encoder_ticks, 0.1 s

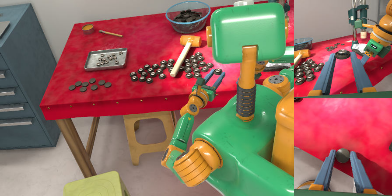R joints 79 101 -96 118 -119 53 50, 346 -407 18, 46 -18 -87, -37 -93 0, 33. L joints 40 -11 -62 70 -97 15 -53, 374 -278 127, 25 -97 -1, -97 -25 -1, 33. Torso joints 635. Camera -294 502 960, 63 -41 -66, -65 -74 -16
2949,3199,955,3392,690,2652,2615,33,2507,1922,1340,2848,950,2222,1451,33,635

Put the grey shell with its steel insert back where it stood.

2947,3201,951,3397,680,2644,2623,46,2506,1922,1340,2848,950,2222,1450,25,635
